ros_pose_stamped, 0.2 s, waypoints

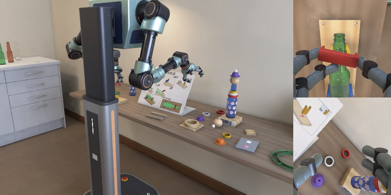R 477 -218 273, 78 4 -62, 49 -65 58, 64, tips 0 -41 146, 12 40 147, -12 40 146. L 336 413 153, -1 0 -100, -100 6 1, 40, tips 0 30 145, 12 -41 147, -12 -13 142. Base. Camera -830 -1012 605, 70 65 -30, 68 -73 0
right_pose: {position: {x: 0.4775, y: -0.2180, z: 0.2733}, orientation: {x: 0.816, y: 0.383, z: 0.401, w: 0.166}}
right_gripper: {position: 0.0636}
right_thumb: {thumb_x: 0.0000, thumb_y: -0.0409, thumb_z: 0.1456}
right_index: {index_x: 0.0115, index_y: 0.0400, index_z: 0.1470}
right_middle: {middle_x: -0.0115, middle_y: 0.0396, middle_z: 0.1462}
left_pose: {position: {x: 0.3361, y: 0.4125, z: 0.1526}, orientation: {x: 0.684, y: -0.729, z: -0.002, w: 0.003}}
left_gripper: {position: 0.0395}
left_thumb: {thumb_x: 0.0000, thumb_y: 0.0299, thumb_z: 0.1447}
left_index: {index_x: 0.0115, index_y: -0.0408, index_z: 0.1470}
left_middle: {middle_x: -0.0115, middle_y: -0.0127, middle_z: 0.1422}
base: {forward: 0.0000, left: 0.0000, turn_left: 0.000}

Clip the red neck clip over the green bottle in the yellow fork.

right_pose: {position: {x: 0.4774, y: -0.2180, z: 0.2733}, orientation: {x: 0.816, y: 0.382, z: 0.401, w: 0.165}}
right_gripper: {position: 0.0641}
right_thumb: {thumb_x: 0.0000, thumb_y: -0.0411, thumb_z: 0.1456}
right_index: {index_x: 0.0115, index_y: 0.0397, index_z: 0.1470}
right_middle: {middle_x: -0.0115, middle_y: 0.0399, middle_z: 0.1462}
left_pose: {position: {x: 0.3420, y: 0.4317, z: 0.1444}, orientation: {x: 0.751, y: -0.660, z: -0.002, w: -0.001}}
left_gripper: {position: 0.0246}
left_thumb: {thumb_x: 0.0000, thumb_y: 0.0100, thumb_z: 0.1388}
left_index: {index_x: 0.0115, index_y: -0.0092, index_z: 0.1408}
left_middle: {middle_x: -0.0115, middle_y: -0.0125, middle_z: 0.1421}
base: {forward: -0.0001, left: 0.0002, turn_left: 0.000}
